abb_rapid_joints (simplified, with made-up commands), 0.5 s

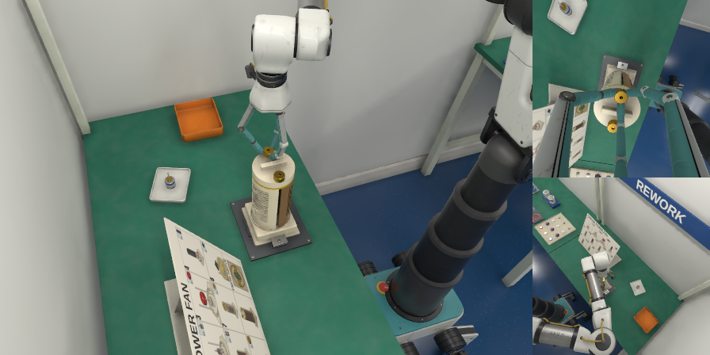R joints 78 55 -89 124 80 -87 -96, 481 -205 253, -1 0 -100, -97 26 1, 19, tips 0 -16 199, 14 8 199, -14 7 199. Torso joints 534. Base. Camera 701 428 979, -20 -60 -78, -96 29 3
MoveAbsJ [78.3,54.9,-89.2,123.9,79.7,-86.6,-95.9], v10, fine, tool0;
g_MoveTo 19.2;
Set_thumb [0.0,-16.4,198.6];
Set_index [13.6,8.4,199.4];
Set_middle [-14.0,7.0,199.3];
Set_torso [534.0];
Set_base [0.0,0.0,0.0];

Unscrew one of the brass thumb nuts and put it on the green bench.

MoveAbsJ [81.1,55.0,-92.2,124.1,80.4,-85.1,-162.2], v30, fine, tool0;
g_MoveTo 4.6;
Set_thumb [0.0,-6.4,196.6];
Set_index [-1.4,-2.7,193.4];
Set_middle [1.1,2.1,194.3];
Set_torso [533.1];
Set_base [0.0,0.1,0.0];
